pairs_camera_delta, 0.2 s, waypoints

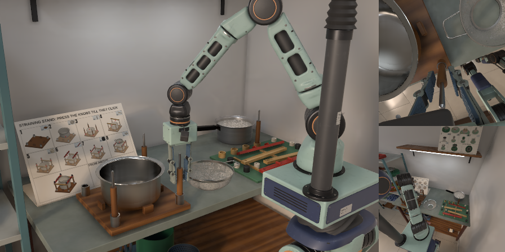R -31 163 1334, -1 95 32, 90 -13 42, 34. Base. Camera 1551, 1 -95 -32

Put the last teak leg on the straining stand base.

position x=+0 y=+0 z=+0
